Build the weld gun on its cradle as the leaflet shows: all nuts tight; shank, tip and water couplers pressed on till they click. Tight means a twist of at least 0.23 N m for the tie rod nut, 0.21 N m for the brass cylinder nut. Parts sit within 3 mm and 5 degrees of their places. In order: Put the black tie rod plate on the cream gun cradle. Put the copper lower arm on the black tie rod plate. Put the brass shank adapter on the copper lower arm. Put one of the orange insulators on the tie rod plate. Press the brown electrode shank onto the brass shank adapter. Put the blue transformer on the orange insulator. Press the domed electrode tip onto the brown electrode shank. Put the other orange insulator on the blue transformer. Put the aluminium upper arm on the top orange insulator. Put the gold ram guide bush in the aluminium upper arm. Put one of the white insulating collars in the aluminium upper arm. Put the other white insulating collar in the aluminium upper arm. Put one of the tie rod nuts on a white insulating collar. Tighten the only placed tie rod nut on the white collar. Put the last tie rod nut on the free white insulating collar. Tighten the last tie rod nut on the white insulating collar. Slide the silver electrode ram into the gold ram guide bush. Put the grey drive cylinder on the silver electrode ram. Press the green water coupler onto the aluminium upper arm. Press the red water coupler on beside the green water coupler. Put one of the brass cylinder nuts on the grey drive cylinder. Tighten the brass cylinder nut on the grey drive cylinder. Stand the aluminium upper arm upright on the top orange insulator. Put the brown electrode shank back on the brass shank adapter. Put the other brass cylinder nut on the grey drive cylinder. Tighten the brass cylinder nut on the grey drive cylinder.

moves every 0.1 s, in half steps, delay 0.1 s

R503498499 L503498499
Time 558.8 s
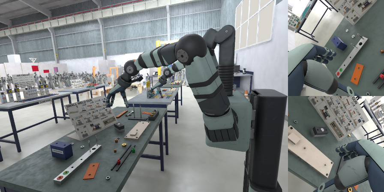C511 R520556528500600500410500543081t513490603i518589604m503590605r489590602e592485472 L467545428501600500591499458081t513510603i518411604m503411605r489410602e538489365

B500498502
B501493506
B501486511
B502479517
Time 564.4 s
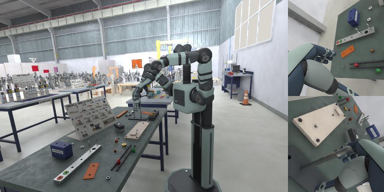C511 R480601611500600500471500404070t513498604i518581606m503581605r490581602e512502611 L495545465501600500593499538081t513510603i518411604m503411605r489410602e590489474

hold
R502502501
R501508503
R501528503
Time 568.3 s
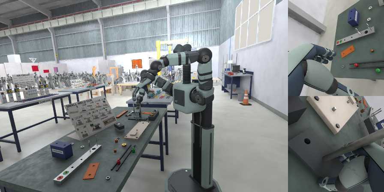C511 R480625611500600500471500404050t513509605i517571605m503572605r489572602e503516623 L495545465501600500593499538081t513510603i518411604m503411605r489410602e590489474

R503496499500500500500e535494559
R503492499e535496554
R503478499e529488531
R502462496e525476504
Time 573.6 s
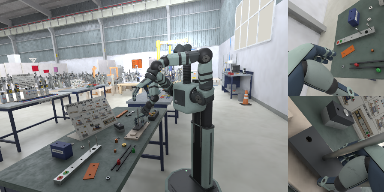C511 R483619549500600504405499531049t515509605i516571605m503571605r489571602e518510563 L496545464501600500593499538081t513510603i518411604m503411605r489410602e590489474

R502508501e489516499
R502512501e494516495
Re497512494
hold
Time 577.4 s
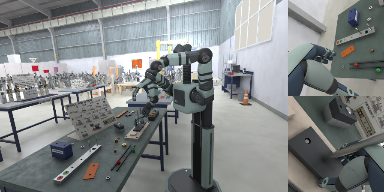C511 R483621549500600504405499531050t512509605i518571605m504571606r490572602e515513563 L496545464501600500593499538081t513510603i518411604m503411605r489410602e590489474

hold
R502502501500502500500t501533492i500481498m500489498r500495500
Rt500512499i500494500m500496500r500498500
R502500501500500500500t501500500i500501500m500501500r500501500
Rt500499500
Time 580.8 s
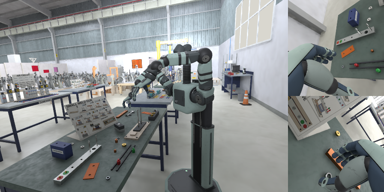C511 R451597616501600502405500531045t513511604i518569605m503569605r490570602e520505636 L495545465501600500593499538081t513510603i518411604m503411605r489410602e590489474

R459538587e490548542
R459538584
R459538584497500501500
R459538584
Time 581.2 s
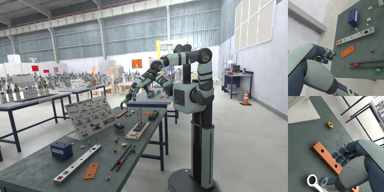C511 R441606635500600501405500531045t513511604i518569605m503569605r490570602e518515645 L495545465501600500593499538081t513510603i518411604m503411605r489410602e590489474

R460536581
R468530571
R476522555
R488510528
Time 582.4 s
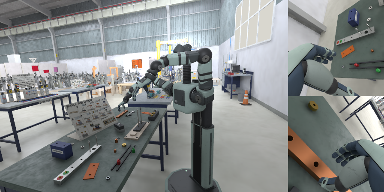C511 R431618657500600500405500532045t513511604i518569605m503569605r490570602e513528649 L495545465501600500593499538081t513510603i518411604m503411605r489410602e590489474

R504524500
R503520499499500502500
R504520500
R504514500t500504500i500496500m500496500r500497500
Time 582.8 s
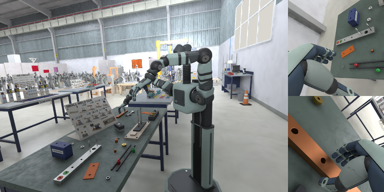C511 R431624657500600500405500532045t513511604i518569605m503569605r490570602e511531649 L495545465501600500593499538081t513510603i518411604m503411605r489410602e590489474

R503506499t500505500i500495500m500495500r500495500
R501500498i500495500m500495500r500495500
Rt500504500i500495500m500495500r500495500
R504498497t500504500i500495500m500495500r500495500
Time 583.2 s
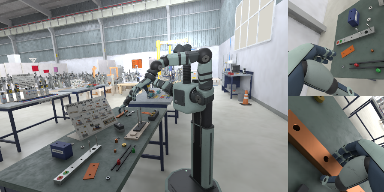C511 R431626657500600500405500532036t513515604i518564605m503563605r490565602e511533650 L495545465501600500593499538081t513510603i518411604m503411605r489410602e590489474

Ri500495500m500495500r500495500
Rt500503500i500495500m500499500r500495500
Rt500501500i500501500r500497500
Rt501514497i500492498m500495498
Rt502529490i499484495m500490497r500496499
Rt504538482i499477491m500487495r500493498
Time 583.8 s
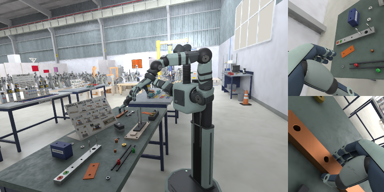C511 R431626657500600500405500531027t513520604i518559605m503560605r489560603e511533649 L495545465501600500593499538081t513510603i518411604m503411605r489410602e590489474

Ri499477492
Rt505537482i499476491m501486495r501493498
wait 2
R504478500
R505460498500500500500
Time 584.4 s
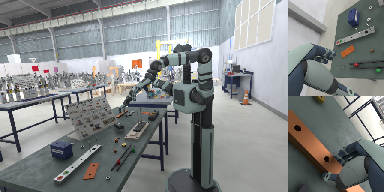C511 R431626657500600500405500531026t513521604i515559605m503559605r490559602e511533650 L495545465501600500593499538081t513510603i518411604m503411605r489410602e590489474

R503446490501494503500e515478506
R506442480501490503500t501538481r500496499
R512448477499486502500
R514458473499480502500
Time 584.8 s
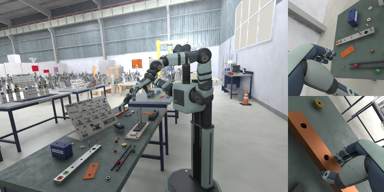C511 R432619656500600500404500528025t517521604i514559605m503558605r490556601e514528651 L495545465501600500593499538081t513510603i518411604m503411605r489410602e590489473

R517470468502476501500t498537482i503475491
R518476464502474501500
R520472461500472500500
R522468457500468500500t499538481i498477491m500488496
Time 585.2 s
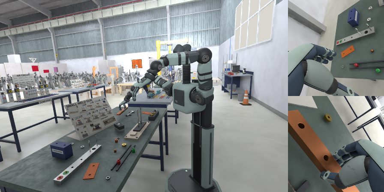C511 R435614649500600500401500511025t515520604i518558605m504558605r490557602e518524652 L495545465501600500593499538081t513510603i518411604m503411605r489410602e590489473

R525468452499466502500
R526468450499464502500e508480493
R524468449500464500500e500470478
R524468449500464500500e495462466
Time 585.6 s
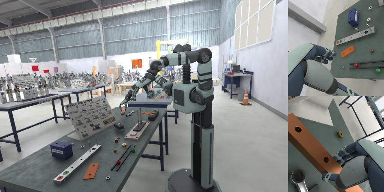C511 R439609639500600500401500485026t512520604i515558605m503558605r489558602e522520652 L495545465501600500593499538081t513510603i518411604m503411605r489410602e590489473

R527470448500462500500e492464462
R528470449500462500500e494470468
R526468450500464500500e492474467
R525468452500464500500e493478469
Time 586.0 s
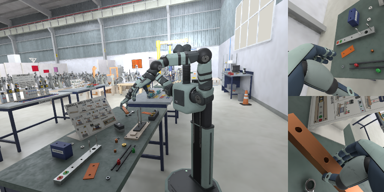C511 R443605628500600500409500458026t512520604i515558605m503558605r489558602e522512645 L495545465501600500593499538081t513510603i518411604m503411605r489410602e590489473

R526468450500464500500e498484479
R526468450500464500500e498488486
R526466450499462502500e497490487
R526468450499462502500
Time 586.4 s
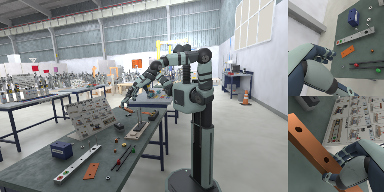C511 R448600618500600500424500435026t512520604i515558605m503558605r489558602e522507640 L495545465501600500593499538081t513510603i518411604m503411605r489410602e590489474

R526468450500464500500
R526468450500464500500
R526470450500464500500
R527470448500462500500
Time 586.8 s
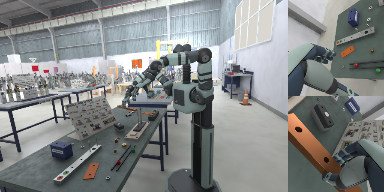C511 R453595607500600500445500416026t512520604i515558605m503558605r489558602e522505637 L495545465501600500593499538081t513510603i518411604m503411605r489410602e590489473

R526468450500462500500
R526468450500464500500
R525470452500464500500
R526470450500464500500
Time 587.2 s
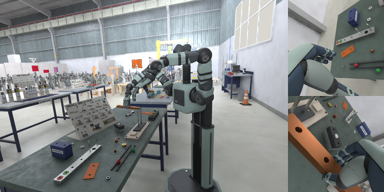C511 R457590596500600500471500404026t512520604i515558605m503558605r489558602e521503633 L495545465501600500593499538081t513510603i518411604m503411605r489410602e590489474

R525468452500464500500
R526468450500462500500
R526470450500462500500
R526470450500464500500
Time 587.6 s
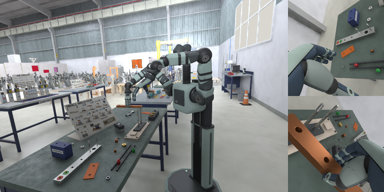C511 R462585586500600500499500400026t512520604i515558605m503558605r489558602e519501627 L495545465501600500593499538081t513510603i518411604m503411605r489410602e590489474

R527468451500464500500
R527468451499464502500
R525470452499464502500
R525470452500464500500
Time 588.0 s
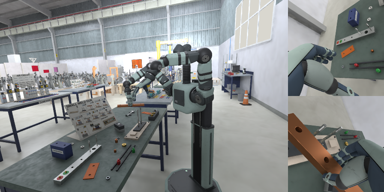C511 R467580575500600500527500404026t512520604i515558605m503558605r489558602e517500622 L495545465501600500593499538081t513510603i518411604m503411605r489410602e590489474

R526468450500462500500t503538481i502476491r500495499
R526470450500462500500
R525470452500464500500
R525472452500464500500
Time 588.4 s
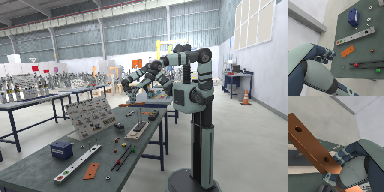C511 R471575564500600500553500415026t512520604i516558605m503558606r489558602e514501615 L495545465501600500593499538081t513510603i518411604m503411605r489410602e590489474

R527476451498464499500
R527480451498464499500
R524486454500464500500
R523492456499466502500
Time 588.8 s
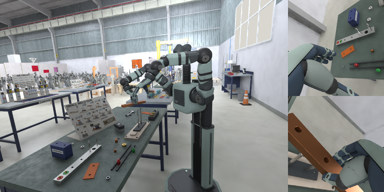C511 R476572553501600500574499433026t512520604i516558605m503558606r489558602e510503608 L495545465501600500593499538081t513510603i518411604m503411605r489410602e590489474

R523496460499470502500
R520498465500474500500
R515496481500484500500
R507494495
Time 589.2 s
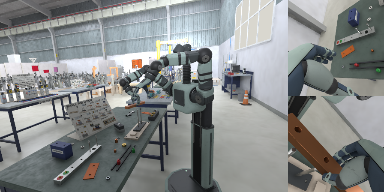C511 R480572544500600500588500452026t512520604i516558605m503558606r489558602e507506600 L495545464501600500593499538081t513510603i518411604m503411605r489410602e590489474

hold
hold
hold
hold
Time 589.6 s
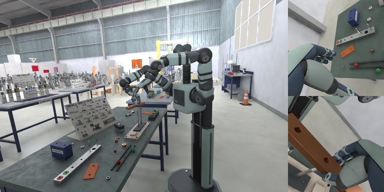C511 R480573544500600500589500454026t511520604i516558605m503558606r489558602e507506599 L495545465501600500593499538081t513510603i518411604m503411605r489410602e590489474

R504492500
hold
hold
R511494488500490500500
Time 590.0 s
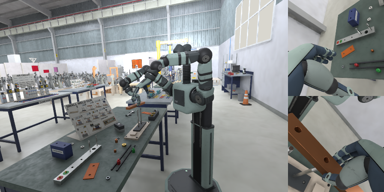C511 R480573543500600500589500454026t511520604i516558605m503558606r489558602e507506599 L495545464501600500593499538081t513510603i518411604m503411605r489410602e590489474

R517498475500480500500
R516504472500478500500
R515504476500482500500
R509500487499490502500
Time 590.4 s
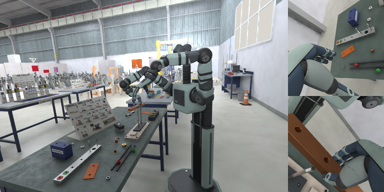C511 R482575539501600500594500466026t512520604i516558605m503558606r489558602e505508595 L495545464501600500593499538081t513510603i518411604m503411605r489410602e590489474

R507494499
hold
hold
Rt504538481i501477491m500487495
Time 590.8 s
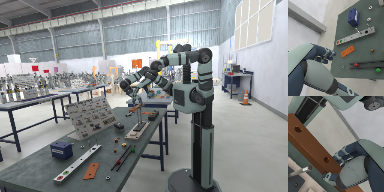C511 R483575538500600500595500469026t512520604i516558605m503558606r489558602e505509592 L495545465501600500593499538081t513510603i518411604m503411605r489410602e590489474

hold
R498498504501498498500
R491508509505494496500
R487512511506494497500
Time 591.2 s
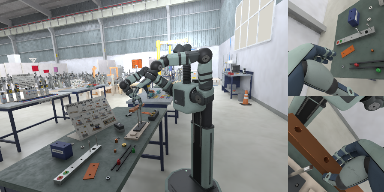C511 R482576538501600501595499470026t512520604i517558605m502558606r489558602e505510592 L495545464501600500593499538081t513510603i518411604m503411605r489410602e590489474

R491506509505496498500
R499498506
R504494502
hold
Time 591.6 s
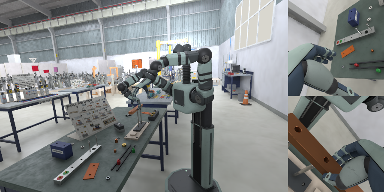C511 R480579540503600504596499472026t512520604i517558605m502558606r489558602e502513591 L495545464501600500593499538081t513510603i518411604m503411605r489410602e590489474

hold
hold
R505492503
R505494503
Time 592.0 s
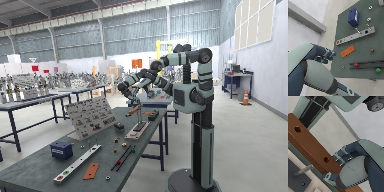C511 R480579539503600504596499472026t512520604i517558605m502558606r489558602e502513591 L495545464501600500593499538081t513510603i518411604m503411605r489410602e590489474

R506496501
R506500501
R504502502
R504500502
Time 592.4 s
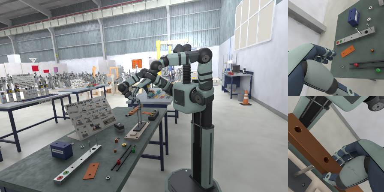C511 R480580539502600504596499472026t512520604i517558605m502558606r489558602e502513591 L495545464501600500593499538081t513510603i518411604m503411605r489410602e590489474

R504496502
hold
hold
hold
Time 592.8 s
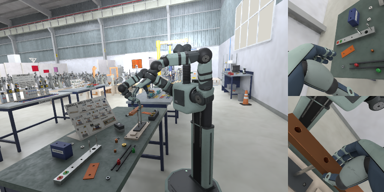C511 R480581540503600504596499472026t512520604i517558605m502558606r489558602e502513590 L495545464501600500593499538081t513510603i518411604m503411605r489410602e590489474

hold
R504506502
R504522500
R504536500
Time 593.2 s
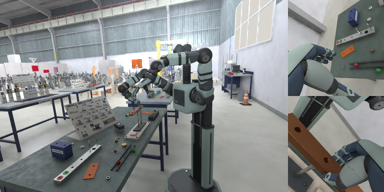C511 R480583540502600504596499472026t512520604i517558605m502558606r489558602e502514590 L495545464501600500593499538081t513510603i518411604m503411605r489410602e590489474

R504542502
R504544502
R504542500
R506530501
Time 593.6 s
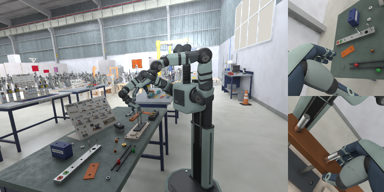C511 R480594539503600504596499472026t512520604i517558605m502558606r489558602e501517586 L495545464501600500593499538081t513510603i518411604m503411605r489410602e590489474

R505518503
R504504502t505538481i500478492
hold
hold
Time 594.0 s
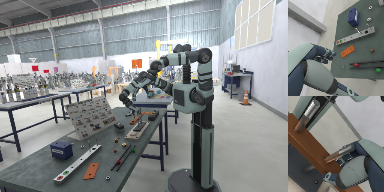C511 R480599540502600504596499472026t512520604i518558605m502558606r489558602e500519583 L495545464501600500593499538081t513510603i518411604m503411605r489410602e590489474

hold
hold
hold
R504490502
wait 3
R504502500501500498500
R504514500
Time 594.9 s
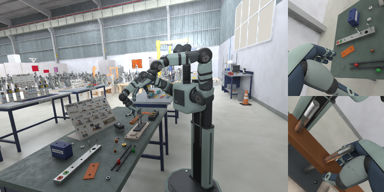C511 R480599540502600504596499472026t512520604i518558605m502558606r489558602e500519583 L495545464501600500593499538081t513510603i518411604m503411605r489410602e590489474

R502526501503500499500
R502534501
R504538500500500500500
R504538500
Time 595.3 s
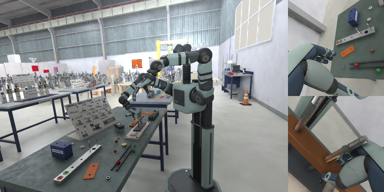C511 R480606540504600506596498472026t513520604i518558605m502558606r489558602e499523581 L495545464501600500593499538081t513510603i518411604m503411605r489410602e590489474

R504534502
R504530502
R504522502
R504512500
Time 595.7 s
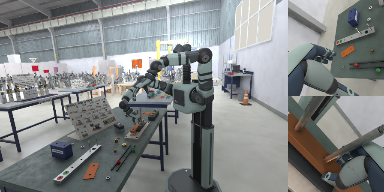C511 R480615540504600506596498472026t513520604i519558605m502558606r489558602e497529578 L495545464501600500593499538081t513510603i518411604m503411605r489410602e590489474

R504500502
R504494502
hold
hold
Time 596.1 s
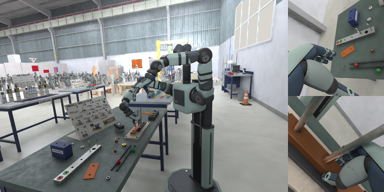C511 R480618539504600505596498473026t513520604i519558605m502558606r489558602e497530577 L495545464501600500593499538081t513510603i518411604m503411605r489410602e590489474

R504498502t502521494i500489497m501493498r500497499
Rt500499500i500499500m500499500r500499500
Ri500501500m500501500r500501500
hold
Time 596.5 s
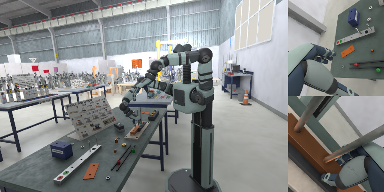C511 R481618539504600505596498473029t513517605i519559606m502558606r489558602e497530577 L496545464501600500593499538081t513510603i518411604m503411605r489410602e590488474

Rt500501500i500501500m500501500r500502500
R502498501i500501500m500502500r500502500
Rt500497500i500505500m500505500r500505500
R504494502t500493499i499508499m500507499r500507500
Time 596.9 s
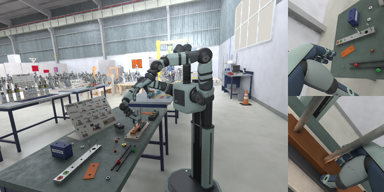C511 R480618539504600505596498472032t513517605i519561606m502561606r489561602e497530577 L495545464501600500593499538081t513510603i518411604m503411605r489410602e590489474

R504474502t500495500i499505500m501504500r501505500
R502452501t500498500m501501500r501502500
R501428503t500501500i500498500
R503412504t500502500i500498500
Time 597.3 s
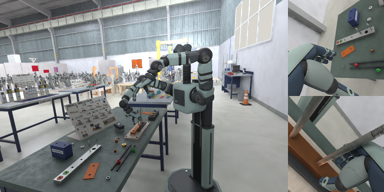C511 R480611539504600505596498472042t512512604i518567605m503566606r490566602e498527579 L495545464501600500593499538081t513510603i518411604m503411605r489410602e590489474

R504400505500502500500
R506398510500506500500
R508400524500516500500
R511404540501526503500
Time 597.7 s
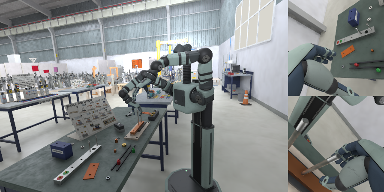C511 R481589541503600505595498469039t513513604i518565605m503565606r490566602e501517586 L496545464501600500593499538081t513510603i518411604m503411605r489410602e590489474

R514420552501536503500
R514440559501544503500e546446580
R511464566501550503500e550454578
R506480571501556503500e552460570
